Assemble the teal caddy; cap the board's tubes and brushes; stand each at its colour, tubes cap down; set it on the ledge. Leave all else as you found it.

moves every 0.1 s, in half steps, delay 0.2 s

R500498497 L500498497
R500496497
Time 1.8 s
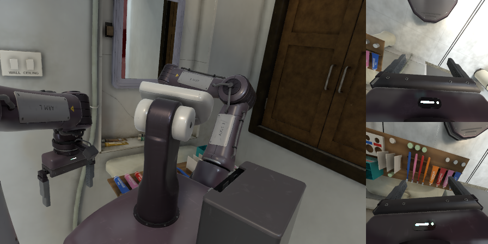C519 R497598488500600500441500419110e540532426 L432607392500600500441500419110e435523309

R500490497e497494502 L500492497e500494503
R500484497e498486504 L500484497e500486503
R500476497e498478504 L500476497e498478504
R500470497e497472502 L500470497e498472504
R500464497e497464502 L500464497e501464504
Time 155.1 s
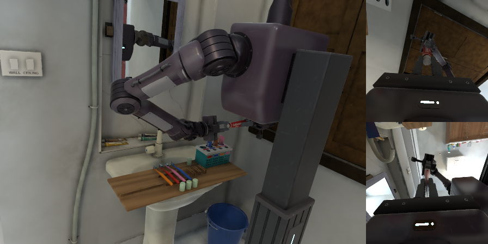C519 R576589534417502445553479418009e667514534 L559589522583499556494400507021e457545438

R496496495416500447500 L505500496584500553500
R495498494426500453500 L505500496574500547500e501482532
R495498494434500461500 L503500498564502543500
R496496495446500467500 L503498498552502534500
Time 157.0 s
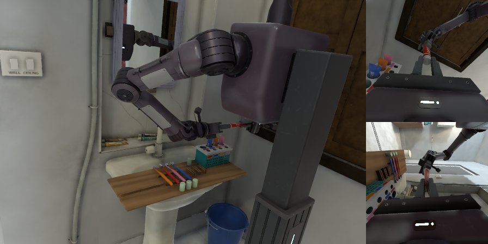C519 R576588534417502444505401490010e667515533 L559589522583499556551459424021e457539447

L500498497
L498498497
L491498492
L482500486496500498500e489500476
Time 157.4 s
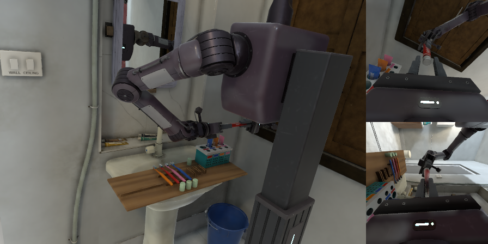C519 R576588534417501444505401491009e667515533 L559589523583499556551460424034e457539447

L469504481478500494500e480494460
L459512475456498490489
L457518479432494485500
L461526484414490481500
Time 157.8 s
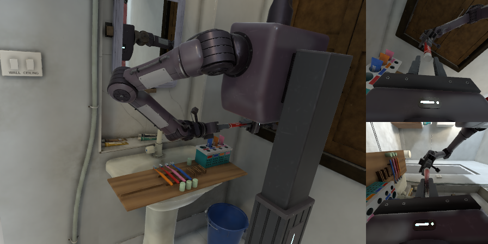C519 R576588534417501444505401491009e667515533 L553590519583505556549445432034e453537440

L463530487407484479500
L463532490406478480500
R499500498503500500500 L463534490406472480500e488476487
R499498498508500501500 L462534488409466480500e492478496
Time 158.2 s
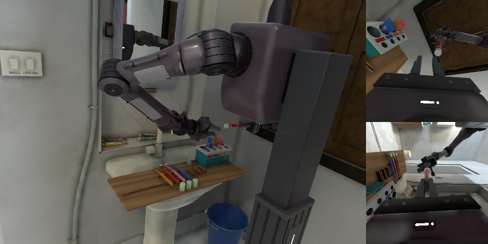C519 R576588534417501444505401491009e667515533 L545597516579529554541409489023e449531433

R494498502527498503500 L462534488410458482500
R485498506548496504500 L463534490411454484500
R474500509570490508500 L463536490415448486500
R468502511586484509500 L461536491419444488500
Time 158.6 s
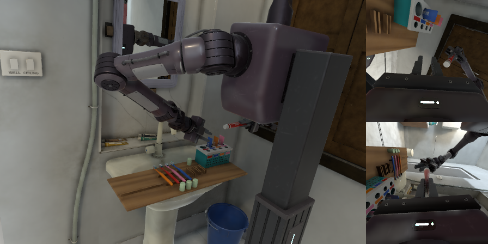C519 R574589535418510444507404471009e667513533 L537605514570553547519422560023e447527431

R464504512592476510500 L460534490422438488500e502494516
R464506512592470510500 L462534488424434491500
R464508512589464506500 L463534490428430493500
R466508510588458505500 L464534492432426495500
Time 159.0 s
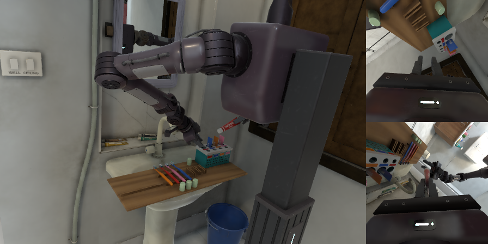C519 R567590538425541448524443421009e667510533 L528613512556573538476470592023e447527433

R466508510584452503500 L463536490436422500500
R464508509580446501500 L462536488441418504500e514512537
R466508510576440499500 L463534490446414505500e516512538
R466508510571436495500 L463534490452412508500
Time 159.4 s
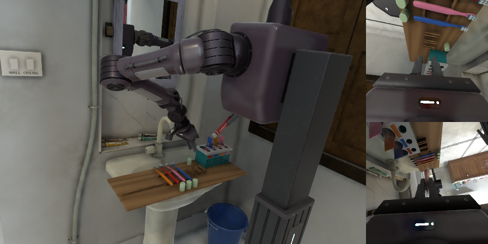C519 R559592540440569459556500417009e664514537 L520621511538589526426512566023e450530439

R466508510566430491500 L465534489456410510500
R466508510562426489500e417538553 L465534489461410514500
R468508511557424486500e406526554 L466536490466408518500
R468508511550422480500e395504557 L468536491473412520500
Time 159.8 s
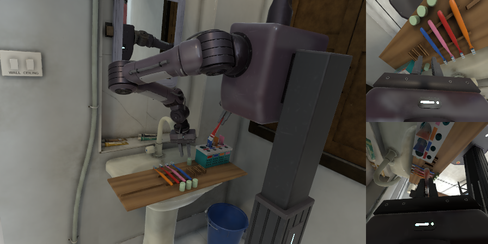C519 R552594543462589474590528466009e650523547 L512629509517598513402518499023e454535447

R467510509543418478500e379472559 L471534491480430517500
R467510509539420476500e372444552 L477534492487450512500
R467510509531432477500e378434537 L482528493493474508500
R469512508521448482500e394442521 L491520494500492503500
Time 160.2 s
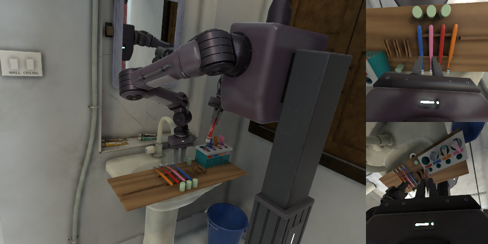C519 R544597546488599491593514533009e625518558 L505637508502600501415502447023e461540453

R472516506512470489500e424464508 L498510497
R478518504504490495500e450480502
R487516502502498499500e468490501
R493512500e484502499 Le501502504
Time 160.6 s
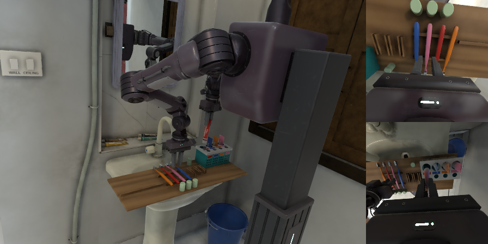C519 R538601548499600500583501556009e607508561 L504640507500600501418501443023e461541453

hold
hold
R500500497
hold
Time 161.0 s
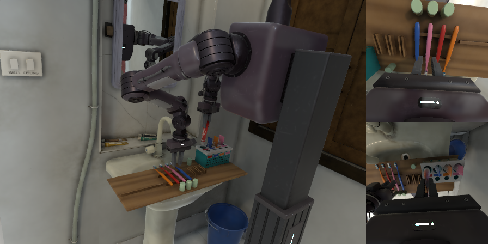C519 R537602548499600501582501557009e606509561 L504640507500600500417501444023e461541454

hold
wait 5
R503502498499500498500 L499508496
R503508498496500495500e480492500 L499518496
R500518497498500494500e472490499 L501532494498500501500
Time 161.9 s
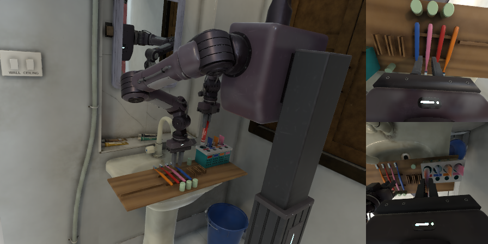C519 R537603548499600500583501556009e606509561 L504640507500600500417501444023e461541453

R499528498498500494500e473500497 L501542494
R502544499 L500542497
R503556498 L500534497
R500564497 L502520499
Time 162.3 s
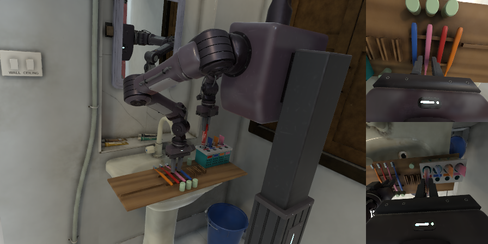C519 R537610548503600498583498556009e601509560 L504649506500600499417500444023e464545454

R500564497e485544493 L502508499
R502554499
R502542499
R500524497
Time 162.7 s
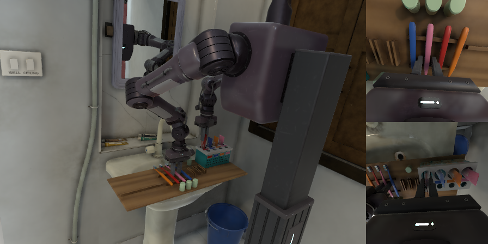C519 R537624548503600498583499556009e598517559 L504652506500600500417500444023e465546454

R500510497
hold
hold
R500498497500500500513 L500498497500498500477
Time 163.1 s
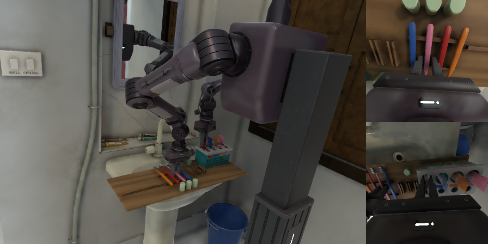C519 R537627548503600498582499556009e598519559 L504652506500600500417500444023e465546454

hold
hold
hold
hold
hold
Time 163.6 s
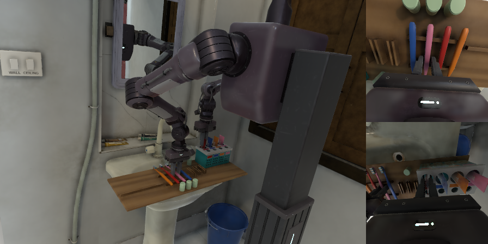C519 R537627548503600498582499557018e598519559 L504652506500600500418500443012e465546454

hold
hold
hold
hold
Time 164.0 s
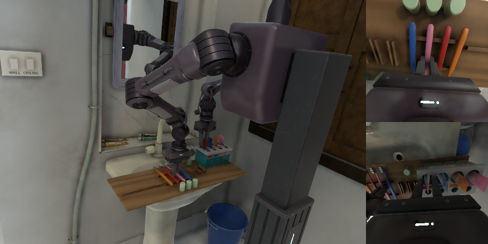C519 R537627548503600498582499557022e598519559 L504652506500600500418500443011e465546454

hold
hold
hold
hold
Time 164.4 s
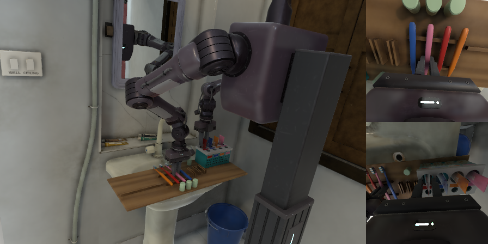C519 R537627548503600498582499557022e598519559 L504652506500600500418500443011e465546454

R502490499 L500490500
R502476499 L499478498500502500500
R500458497500506500500 L498462497502504499500
R498446491502516499514 L492452493503508498500
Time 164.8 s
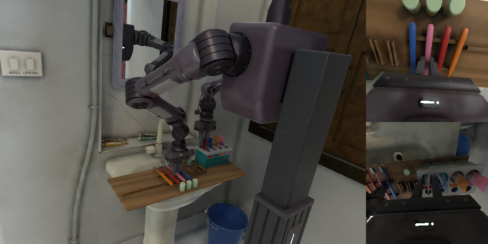C519 R537626548503600498582499557022e598518559 L504650506500600500418500443011e464545454

R494450482503540500500 L481450491508526491500e459462471
R484462475503566500500 L473452487515546484500
R472492469503584500500 L467458485525564477500
R462522466503596500500 L463462483533576474500
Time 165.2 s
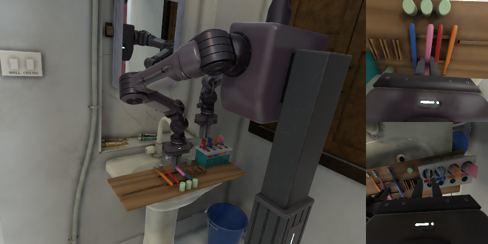C519 R536616546502600499593499537022e600516560 L501641505505600504410506456011e456538446

R461544471503602500500 L460464482541580478500
R463554480503602500500e460548480 L460466482546578481500e470458415
R469560488501596502500e465548479 L460468482551578485500e480462425
R474562495501586502500 L461468484556574489500e489470434
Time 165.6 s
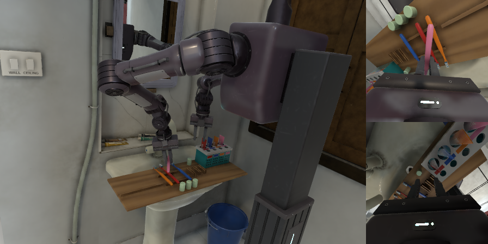C519 R528622540501600499594498465036e592526556 L493632501529593521405526515011e447528425

R480558500501564502500 L463470483558568492500
R484548502501538502500 L464472482555560494500
R492532503501518502500 L474480485542542496500
R498514501 L486486491528526497500
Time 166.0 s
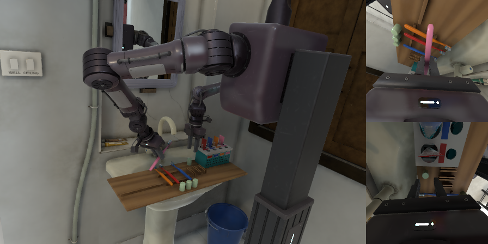C519 R522635539501600500560499420036e587535551 L484626498551578536430513570011e445523412

R501504502 L498492497514514499500
hold
hold
hold
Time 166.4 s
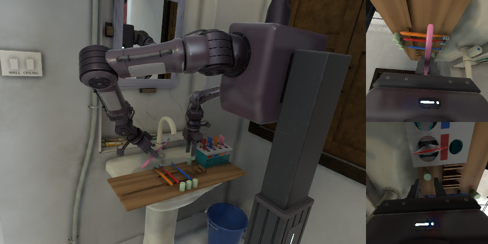C519 R521638539500600500556500417036e587536551 L481623496559570540444500583011e445522410

hold
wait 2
R506498501 L506498501
hold
hold
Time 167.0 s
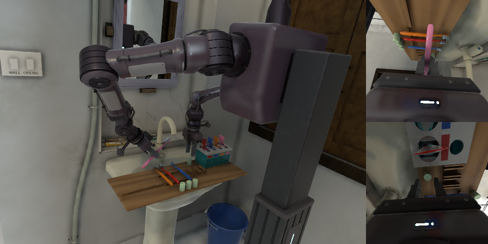C519 R521638539500600500557500418036e587536551 L481623496558571540444500583011e445522410

hold
R502510499
R502522499
R503538498
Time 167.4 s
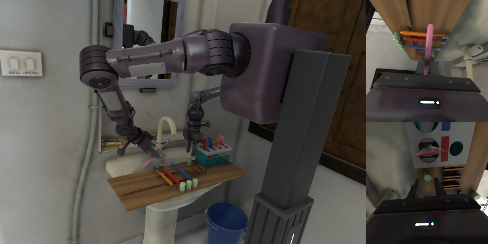C519 R521639539500600500557500418036e587537550 L481623496558571540444500583011e445522411

R505546496
R503536498
R502520499
hold
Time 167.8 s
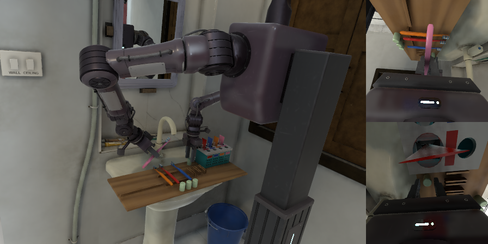C519 R521648539500600500557500418036e585541548 L481623496558571540444500583011e445522411

hold
R503498500501500502464
hold
hold
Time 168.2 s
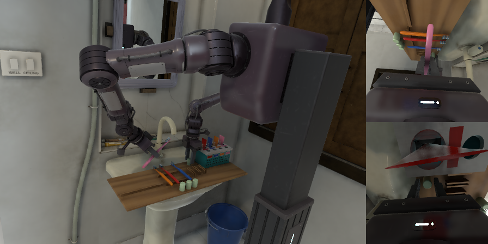C519 R521649539500600500557500418036e585541548 L481623496558571540444500583011e445522411

hold
hold
hold
hold
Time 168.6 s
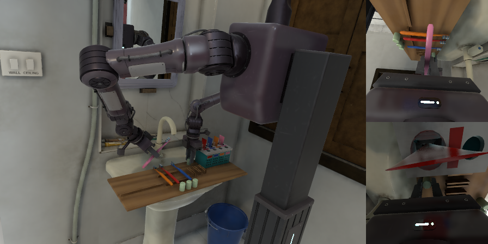C519 R521649539500600500557500418022e585541548 L481623496558571540444500583011e445522411

hold
R503488500
R502474499
R500452497498500501500
R500432493495500504500
R491414482491500512500e532462526
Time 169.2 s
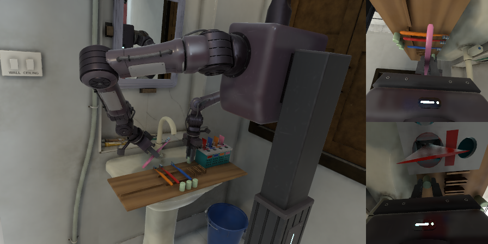C519 R521643539499600500557500418022e587539549 L481623496558571540444500583011e445522411

R483400470485500523500
R475396456478500534500
R467396445472500543500
R459396438468500548500
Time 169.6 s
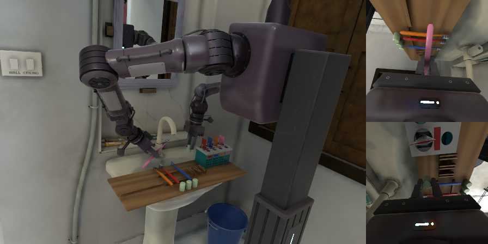C519 R517622533483598489556500417022e598532555 L481623496559571540444500583011e445522411

R456398433467500549500
R453410430470500544500
R453426433474500539500e530512493
R459452448481500529500
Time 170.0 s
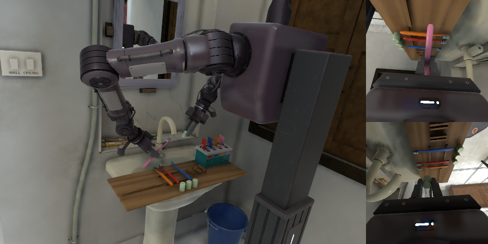C519 R508601518452582468556500417022e614533556 L481623496558571540444500583011e445522411

R474474467489500515500
R488488484495500506500
R498496494498500504500
hold
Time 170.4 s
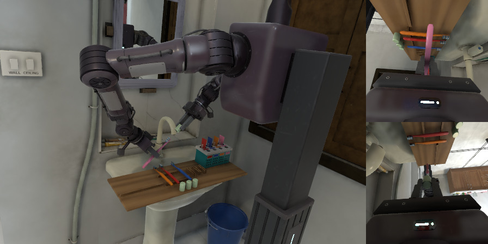C519 R502594510442571460556500417022e615535555 L481623496558571540444500583011e445522411

hold
hold
hold
R502504499
R498510497
